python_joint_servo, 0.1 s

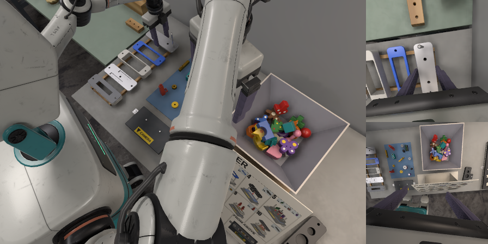R joints 151 15 -125 73 -32 99 -136, 427 -110 455, 0 0 -100, 0 -100 0, 128. L joints 91 42 -120 42 -67 71 -81, 578 477 38, 0 0 -100, 97 23 0, 58. Torso joints 364. Base. Camera 235 -312 900, 19 38 -90, 83 -56 -7
right.servo_j([2.639, 0.260, -2.186, 1.274, -0.558, 1.729, -2.381])
right.gripper.move(0.128)
left.servo_j([1.593, 0.737, -2.096, 0.735, -1.170, 1.245, -1.409])
left.gripper.move(0.058)
torso.move(0.364)
base.move(0.000, 0.000, 0.000)

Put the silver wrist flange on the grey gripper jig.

right.servo_j([2.641, 0.262, -2.186, 1.280, -0.558, 1.725, -2.380])
left.servo_j([1.707, 0.819, -2.133, 0.963, -1.220, 1.252, -1.276])
left.gripper.move(0.048)
torso.move(0.365)
